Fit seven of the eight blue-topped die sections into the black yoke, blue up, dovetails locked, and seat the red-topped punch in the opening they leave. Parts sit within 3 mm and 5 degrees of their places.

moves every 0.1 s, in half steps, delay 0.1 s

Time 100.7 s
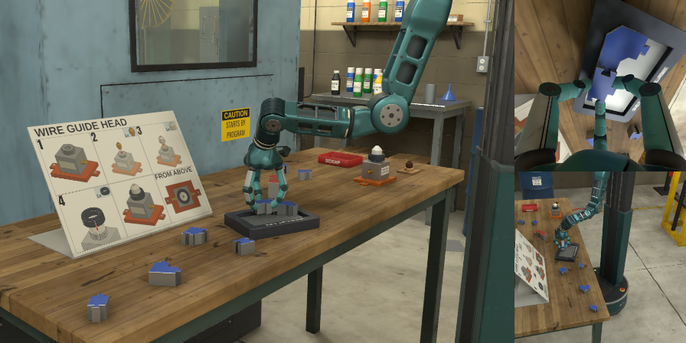C513 R507602594500600499532499405035t500477651i524514651m476514652e578541577

R500508500i456486468m545484469
R500506500i456486468m545484469
R500502500i456486469m545484469
Ri456486469m545484469
Rt500517492i456486468m545484469
Ri456486468m545484469
Ri456486468m545484469
R500500500t500509496i475490487m525489488
R500502500t500501500i499500500m501500500
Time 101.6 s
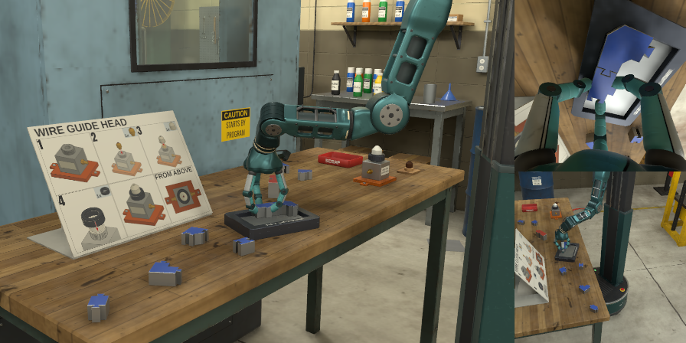C513 R507604594500600499532499405036t500477651i523514651m476514652e578541577

Rt500499500i501500500m499500500
Rt500498500i501500500m499501500
Rt500498500i501500500m499500500
Rt500497500i501501500m499501500
Rt500493501i504502500m496502500
Rt500493501i504503500m496502500
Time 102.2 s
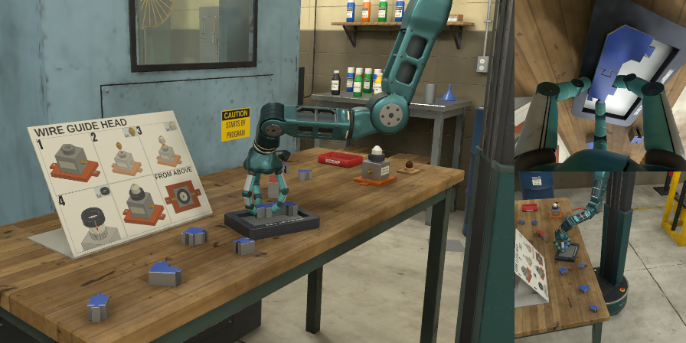C513 R507604594500600499532499405042t500474651i527515652m473516652e578541577

Rt500494501m498501500
Rt500496500
R500488500t500495500i502501500m498501500
R500474500t500495500i502501500
R500466500
